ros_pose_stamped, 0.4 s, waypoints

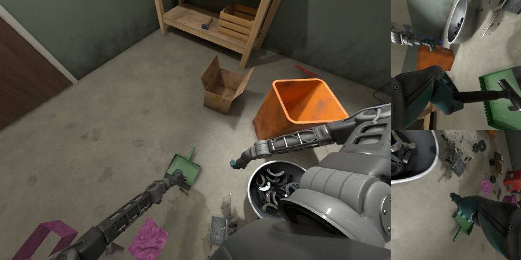R 225 -385 343, 56 -22 -80, -38 79 -48, 0, tips 65 96 80, 23 80 104, 5 84 111, -13 79 106. L 386 -35 280, 53 -32 -78, 51 86 0, 12, tips 16 -26 124, 16 -61 127, 7 -45 63, -11 -43 55. Base. Head -38 63. Camera 209 -39 1153, 36 -28 -89, -62 -79 0
right_pose: {position: {x: 0.2252, y: -0.3855, z: 0.3432}, orientation: {x: -0.265, y: 0.910, z: -0.193, w: 0.254}}
right_gripper: {position: 0.0000}
right_thumb: {thumb_x: 0.0646, thumb_y: 0.0959, thumb_z: 0.0801}
right_index: {index_x: 0.0233, index_y: 0.0804, index_z: 0.1045}
right_middle: {middle_x: 0.0051, middle_y: 0.0839, middle_z: 0.1110}
right_ring: {ring_x: -0.0128, ring_y: 0.0786, ring_z: 0.1056}
left_pose: {position: {x: 0.3863, y: -0.0348, z: 0.2801}, orientation: {x: 0.249, y: 0.911, z: -0.088, w: 0.316}}
left_gripper: {position: 0.0121}
left_thumb: {thumb_x: 0.0158, thumb_y: -0.0260, thumb_z: 0.1242}
left_index: {index_x: 0.0156, index_y: -0.0610, index_z: 0.1269}
left_middle: {middle_x: 0.0067, middle_y: -0.0452, middle_z: 0.0629}
left_ring: {ring_x: -0.0107, ring_y: -0.0434, ring_z: 0.0551}
base: {forward: 0.0000, left: 0.0000, turn_left: 0.000}
head: {pan: -0.665, tilt: 1.099}

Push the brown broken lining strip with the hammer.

right_pose: {position: {x: 0.2258, y: -0.3859, z: 0.3434}, orientation: {x: -0.265, y: 0.910, z: -0.193, w: 0.254}}
right_index: {index_x: 0.0234, index_y: 0.0805, index_z: 0.1045}
right_middle: {middle_x: 0.0050, middle_y: 0.0838, middle_z: 0.1109}
right_ring: {ring_x: -0.0128, ring_y: 0.0787, ring_z: 0.1057}
left_pose: {position: {x: 0.3146, y: -0.0016, z: 0.2820}, orientation: {x: 0.127, y: 0.937, z: -0.045, w: 0.323}}
left_gripper: {position: 0.0000}
left_thumb: {thumb_x: 0.0173, thumb_y: -0.0641, thumb_z: 0.1082}
left_index: {index_x: 0.0254, index_y: -0.0127, index_z: 0.0961}
left_middle: {middle_x: 0.0067, middle_y: -0.0451, middle_z: 0.0630}
left_ring: {ring_x: -0.0106, ring_y: -0.0432, ring_z: 0.0553}
base: {forward: 0.0000, left: -0.0001, turn_left: 0.000}
head: {pan: -0.664, tilt: 1.099}
